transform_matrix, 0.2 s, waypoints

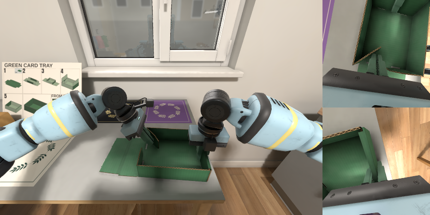R 531 -144 802, 1 0 -100, -8 -100 0, 9. L 582 43 823, -4 -50 -86, -100 9 -1, 4. Base. Head 0 31. Camera 249 0 1175, 85 0 -52, 0 -100 0
right matrix: 0.997 -0.080 0.007 0.531 -0.080 -0.997 0.003 -0.144 0.007 -0.004 -1.000 0.802; gripper: 0.009
left matrix: -0.085 -0.996 -0.038 0.582 -0.860 0.092 -0.501 0.043 0.503 -0.010 -0.864 0.823; gripper: 0.004
base: 0.000 0.000 0.000
head: -0.001 0.549

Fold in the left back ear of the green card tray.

right matrix: 0.996 -0.085 0.004 0.532 -0.085 -0.996 0.004 -0.145 0.004 -0.004 -1.000 0.796; gripper: 0.008
left matrix: -0.084 -0.996 -0.038 0.583 -0.860 0.092 -0.502 0.040 0.503 -0.009 -0.864 0.824; gripper: 0.007
